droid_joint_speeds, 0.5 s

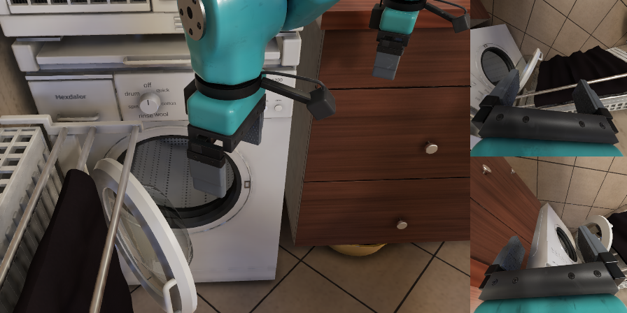R joints -18 30 126 -34 35 39, 510 -146 926, 0 0 -100, -15 99 0, 94. L joints -4 27 112 -28 46 33, 571 294 969, 0 0 -100, -15 99 0, 94. Camera 345 618 1309, 42 -63 -65, -83 -56 0

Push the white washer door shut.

[0.00, 0.00, 0.00, 0.00, 0.00, 0.00, 0.00, 0.02, 0.04, -0.02, 0.04, -0.02, 0.09, 0.53]
